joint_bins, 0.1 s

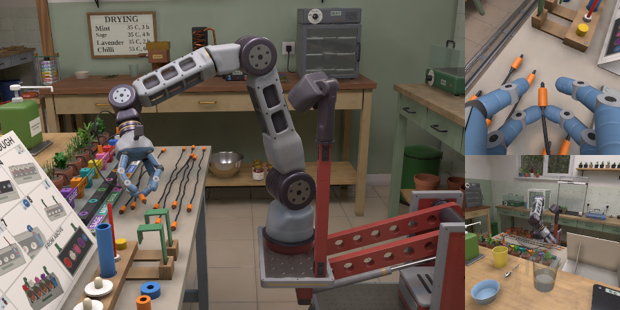R joints -20 11 101 44 75 -25, 692 323 876, -25 63 -74, 88 46 9, 30, tips 18 -23 147, 18 23 146, -18 9 144, -18 -9 144. Torso joints 77. Base. Camera 437 1382 1295, 3 -95 -30, -100 -2 -2

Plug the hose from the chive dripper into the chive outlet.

127 124 122 111 130 121 61 128 128 128 128 128 128 128 128 128 128 128 128 128 128 128 128
